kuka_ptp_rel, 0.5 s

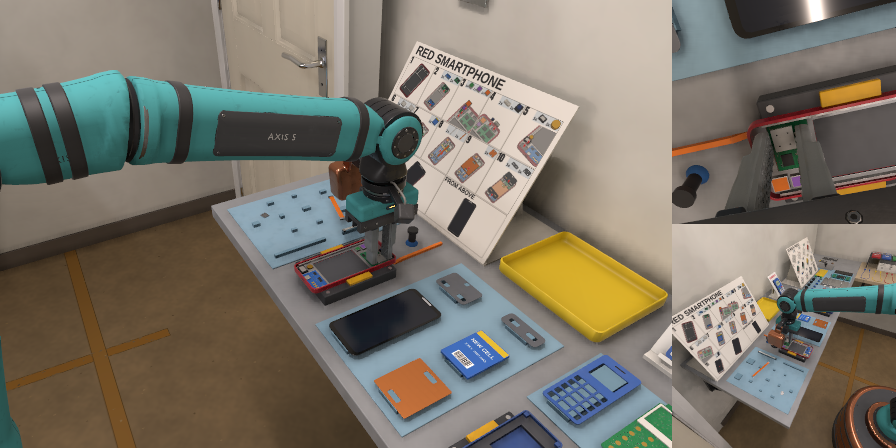R joints 7 8 99 0 74 -87, 721 -85 34, -1 0 -100, -98 17 1, 20. Camera 195 -589 594, 53 63 -57, 76 -65 0

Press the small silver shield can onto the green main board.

PTP_REL {A1 0.00, A2 -0.03, A3 -0.58, A4 0.00, A5 0.61, A6 0.00}
GRIP(19.8)
